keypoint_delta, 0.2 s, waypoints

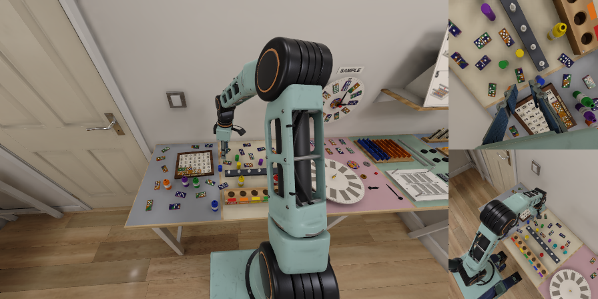R 2 563 538, -1 100 0, -20 -1 -98, 32. Base. Head -3 45. Camera 1500, 0 71 71, 100 0 0

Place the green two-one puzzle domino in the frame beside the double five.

R516535504504500500501500500 B500501500
